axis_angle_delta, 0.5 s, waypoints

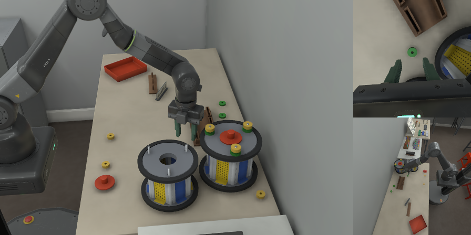R 637 23 84, 0 0 -100, 89 -46 0, 46. Base. Camera 545 -994 903, 5 81 -59, 100 -7 -2

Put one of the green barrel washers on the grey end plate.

position: 0.0 -0.1 -6.8; rotation: 0.61 -0.79 0.07 0.2
base: 0.0 0.0 0.0
